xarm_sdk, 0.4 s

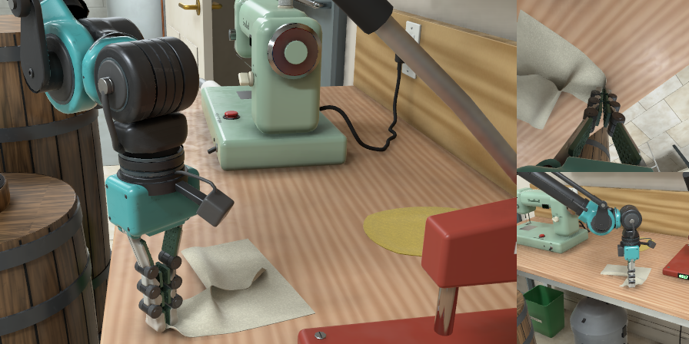R 724 334 19, 0 0 -100, 56 -83 0, 2. Camera 1287 344 392, -92 16 -36, 17 99 0
arm.set_servo_cartesian([723.9, 333.7, 19.0, -180.0, 0.2, 34.1])
arm.set_gripper_position(13)

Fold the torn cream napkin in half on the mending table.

arm.set_servo_cartesian([724.9, 342.0, 30.3, -187.6, 5.8, 21.5])
arm.set_gripper_position(0)
